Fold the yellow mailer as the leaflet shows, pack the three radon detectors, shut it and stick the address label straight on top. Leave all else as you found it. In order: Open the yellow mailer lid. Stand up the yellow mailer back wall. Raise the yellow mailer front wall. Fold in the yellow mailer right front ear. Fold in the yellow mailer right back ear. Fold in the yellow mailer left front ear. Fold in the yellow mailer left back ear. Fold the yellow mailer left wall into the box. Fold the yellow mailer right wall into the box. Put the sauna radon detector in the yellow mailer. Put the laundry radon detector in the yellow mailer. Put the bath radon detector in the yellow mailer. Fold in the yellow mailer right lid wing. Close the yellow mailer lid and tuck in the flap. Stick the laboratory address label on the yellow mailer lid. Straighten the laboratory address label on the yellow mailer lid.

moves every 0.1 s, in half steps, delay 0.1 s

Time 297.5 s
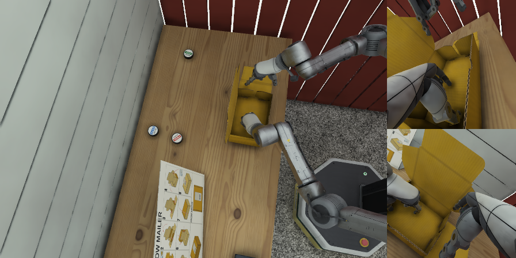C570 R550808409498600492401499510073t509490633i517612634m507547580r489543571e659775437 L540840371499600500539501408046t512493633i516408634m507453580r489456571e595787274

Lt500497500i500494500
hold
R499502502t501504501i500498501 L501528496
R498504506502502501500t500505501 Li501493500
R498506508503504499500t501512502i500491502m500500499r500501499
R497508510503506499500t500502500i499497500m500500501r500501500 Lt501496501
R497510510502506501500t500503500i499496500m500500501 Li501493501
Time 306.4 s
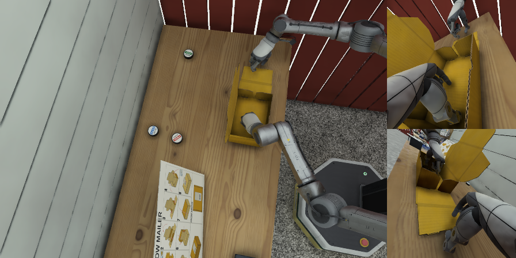C570 R554839448491598484424482437025t515522622i517579624m507547580r489543571e648769437 L540840371499600500539500408048t511493633i516406634m507453580r489456571e595786274

R498502499
hold
Li501509500
R501506498
R499514497
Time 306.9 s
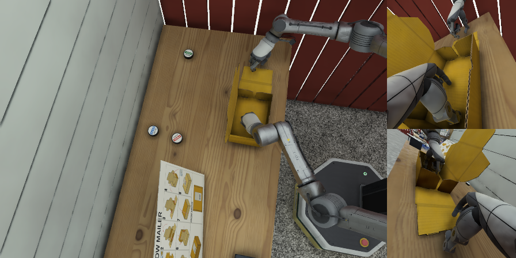C570 R554839448491598484424482437025t515522622i517579624m507547580r489543571e648769437 L540840371499600500539500408048t511494633i516406634m507453580r489456571e595786274

R499518497
R497518497
R498514493
R496508486
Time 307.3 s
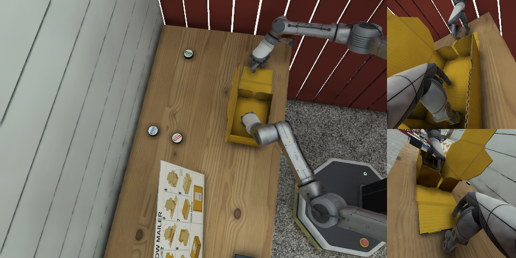C570 R553843447491598483424482437025t515522622i517579624m507547580r489543571e646770435 L540840371499600500539500408048t511494633i516406634m507453580r489456571e595786274

R496502480e507498504 Lt502488500
R496502480
R498502487t500501500
R499504491 Li501509501
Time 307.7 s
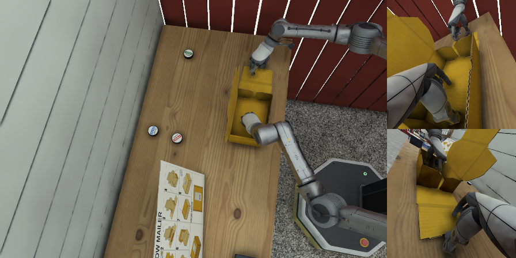C570 R553843444491598484424483437027t515520622i517579624m507547580r489543571e648770436 L540840371499600500539500408048t511494633i516406634m507453580r489456571e595786274

Rt501504500
Rt501505500
hold
R500500494t501506500
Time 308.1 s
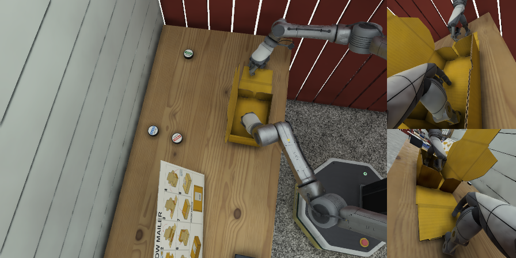C570 R552843444491598484425483437027t515519622i517579624m507547580r489543571e647770436 L540840371499600500539501408048t511494633i516406635m507453580r489456571e595786274

R500494494t501507500
R500486494 Lt502487500
R500480494t501508499
R499476491t502509499
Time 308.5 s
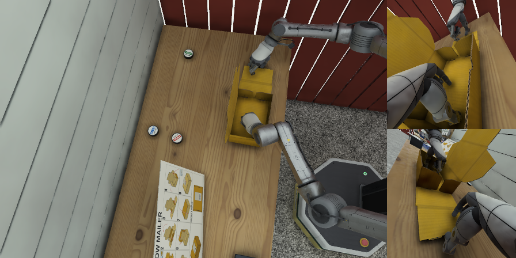C570 R553840444491598484425483437027t515520623i517579624m507547580r489543571e649769437 L540840371499600500539501408048t511494633i516406635m507453580r489456571e595787274

R497472489
R495466482 Li500509500
R493462475501502498500t502509498
R492460466503502499500
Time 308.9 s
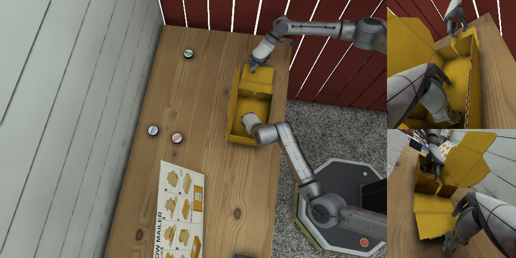C570 R552833442492598485424484437025t515521623i517579624m507547580r489543571e652766440 L540840371499600500539501408048t511494633i516406635m507453580r489456571e595786274

R491462462508502501500 Lt502486500
R491468455512498502500 Li501509500
R491474451516494503500t501507499
R490482446518492504500
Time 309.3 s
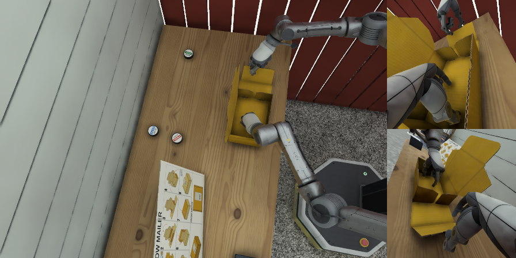C570 R551826434491599493425489434022t516525621i517579624m507547580r489543571e656763443 L540840371499600500539500408048t511494633i516406635m507453580r489456571e595786274

R491488444520488504500i500499500
R490498446520486504500e496494501
R491510449519484506500
R494518458519484506500t500499501i500498500 Li501510499
